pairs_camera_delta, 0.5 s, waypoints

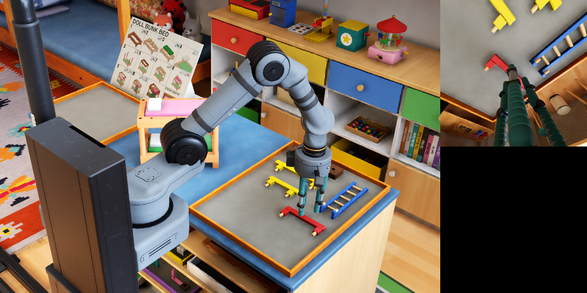R 255 177 1639, -1 83 56, 69 -40 60, 40. Base. Camera 1106, 1 -83 -55

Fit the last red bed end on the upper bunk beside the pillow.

position x=+0 y=+14 z=+9 rotation rx=+0.0 ry=+0.3 rz=+0.1 | base forward=+0 left=+1 turn_left=+0.0
